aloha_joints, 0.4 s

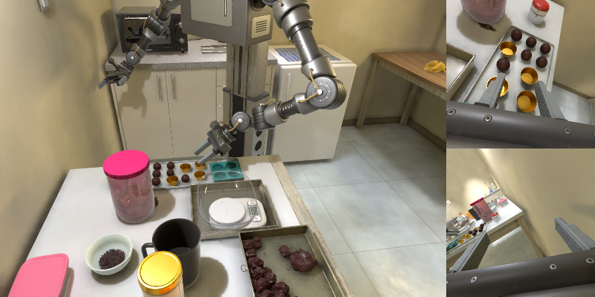R joints -33 52 -3 68 -1 65 -128, 317 -545 155, 82 57 -7, 54 -81 -23, 110. L joints 21 49 -90 110 25 -30 -132, 395 184 79, 64 -44 -63, -51 -86 9, 52. Torso joints 890. Base. Camera 1024 855 711, -63 -55 -54, -66 75 1
[0.363, 0.852, -1.566, 1.912, 0.442, -0.517, -2.300, 0.47, -0.576, 0.910, -0.046, 1.192, -0.016, 1.134, -2.235, 1.00, 0.890, 0.000, 0.000, 0.000]

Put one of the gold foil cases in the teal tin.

[0.357, 0.790, -1.544, 1.896, 0.517, -0.795, -2.270, 0.47, -0.575, 0.910, -0.047, 1.191, -0.016, 1.134, -2.236, 1.00, 0.891, 0.000, 0.000, 0.000]
